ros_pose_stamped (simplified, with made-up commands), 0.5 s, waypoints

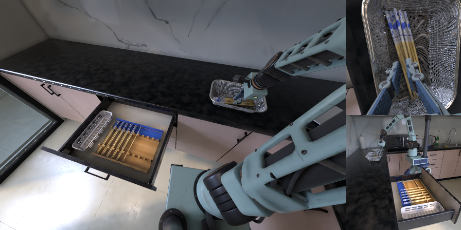R 470 -139 888, 37 0 -93, 93 1 37, 14. Base. Camera -8 146 1349, 58 8 -81, 14 -99 0
pose: {position: {x: 0.4700, y: -0.1388, z: 0.8878}, orientation: {x: 0.691, y: 0.697, z: 0.134, w: 0.135}}
gripper: {position: 0.0140}
base: {forward: 0.0000, left: 0.0000, turn_left: 0.000}

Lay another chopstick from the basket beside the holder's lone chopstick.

pose: {position: {x: 0.4778, y: -0.1375, z: 0.8596}, orientation: {x: 0.690, y: 0.695, z: 0.147, w: 0.142}}
base: {forward: -0.0001, left: -0.0001, turn_left: 0.000}
